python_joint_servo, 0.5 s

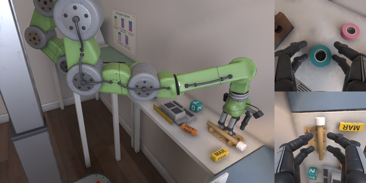R joints 27 -2 70 34 149 112 -63, 552 -416 93, 21 0 -98, -98 0 -21, 31, tips 18 -24 146, 18 23 146, -18 23 146, -18 -23 146. L joints -40 -32 64 62 112 96 -47, 483 64 30, 56 33 -76, 51 -86 0, 62, tips 18 39 147, 18 -39 147, -18 -40 147, -18 39 146. Torso joints 776. Base. Camera -68 -750 586, 44 75 -49, 87 -50 1
right.servo_j([0.480, -0.027, 1.228, 0.595, 2.595, 1.963, -1.105])
right.gripper.move(0.031)
right.move_thumb(0.018, -0.024, 0.146)
right.move_index(0.018, 0.023, 0.146)
right.move_middle(-0.018, 0.023, 0.146)
right.move_ring(-0.018, -0.023, 0.146)
left.servo_j([-0.692, -0.552, 1.114, 1.079, 1.957, 1.682, -0.821])
left.gripper.move(0.062)
left.move_thumb(0.018, 0.039, 0.147)
left.move_index(0.018, -0.039, 0.147)
left.move_middle(-0.018, -0.040, 0.147)
left.move_ring(-0.018, 0.039, 0.146)
torso.move(0.776)
base.move(0.000, 0.000, 0.000)

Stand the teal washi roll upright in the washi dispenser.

right.servo_j([0.480, -0.026, 1.227, 0.595, 2.595, 1.963, -1.105])
right.move_index(0.018, 0.024, 0.146)
right.move_middle(-0.018, 0.024, 0.146)
right.move_ring(-0.018, -0.024, 0.146)
left.servo_j([-0.692, -0.553, 1.115, 1.081, 1.958, 1.682, -0.821])
left.gripper.move(0.046)
left.move_thumb(0.018, 0.032, 0.147)
left.move_index(0.018, -0.030, 0.147)
left.move_middle(-0.018, -0.031, 0.147)
left.move_ring(-0.018, 0.030, 0.147)
